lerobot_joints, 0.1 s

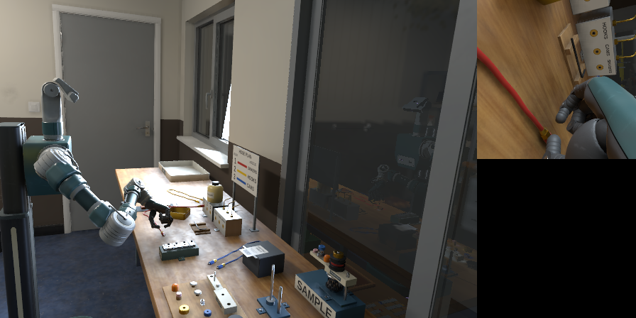R joints 45 36 -68 123 6 -113 45, 470 -144 22, 2 -56 -83, 100 4 -1, 7, tips 17 31 107, 18 62 108, 7 43 74, -10 41 65, -22 39 60. Torso joints 634. Base. Camera 192 -1567 653, 39 90 -20, 92 -39 5
{"j1.pos": 45.2, "j2.pos": 36.2, "j3.pos": -68.1, "j4.pos": 122.8, "j5.pos": 6.3, "j6.pos": -113.1, "j7.pos": 45.5, "grip.pos": 7, "thumb_x.pos": 17.4, "thumb_y.pos": 31.1, "thumb_z.pos": 106.9, "index_x.pos": 17.8, "index_y.pos": 62.4, "index_z.pos": 107.9, "middle_x.pos": 6.7, "middle_y.pos": 43.3, "middle_z.pos": 74.2, "ring_x.pos": -10.0, "ring_y.pos": 40.7, "ring_z.pos": 65.5, "little_x.pos": -21.6, "little_y.pos": 39.3, "little_z.pos": 59.9, "t1.pos": 633.7, "forward.pos": 0.0, "left.pos": 0.0, "turn_left.pos": 0.0}

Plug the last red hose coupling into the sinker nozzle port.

{"j1.pos": 43.6, "j2.pos": 36.0, "j3.pos": -69.2, "j4.pos": 120.9, "j5.pos": 4.5, "j6.pos": -110.8, "j7.pos": 46.4, "grip.pos": 7, "thumb_x.pos": 17.5, "thumb_y.pos": 31.5, "thumb_z.pos": 106.7, "index_x.pos": 17.7, "index_y.pos": 62.2, "index_z.pos": 107.9, "middle_x.pos": 6.6, "middle_y.pos": 43.4, "middle_z.pos": 74.4, "ring_x.pos": -10.0, "ring_y.pos": 40.8, "ring_z.pos": 65.2, "little_x.pos": -21.1, "little_y.pos": 39.4, "little_z.pos": 59.4, "t1.pos": 633.7, "forward.pos": 0.0, "left.pos": -0.1, "turn_left.pos": 0.0}
